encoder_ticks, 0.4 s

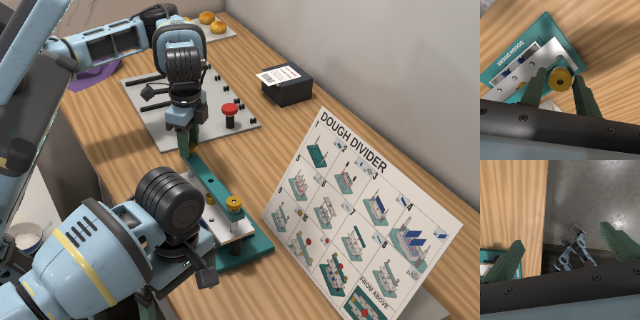R joints 141 64 -93 104 -76 105 -99, 468 -363 1058, 0 0 -100, -64 -77 0, 110. L joints 122 37 -80 116 98 -99 -121, 434 138 986, 0 0 -100, 36 93 0, 39. Torso joints 385. Base. Camera 577 -953 1789, -2 79 -61, 100 2 -1
3658,2774,989,3232,1186,3238,927,110,3441,2473,1132,3368,3163,919,667,39,385,0,0,2048

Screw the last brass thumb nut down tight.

3657,2774,989,3232,1186,3237,927,110,3456,2475,1112,3369,3169,933,1217,39,386,0,0,2048
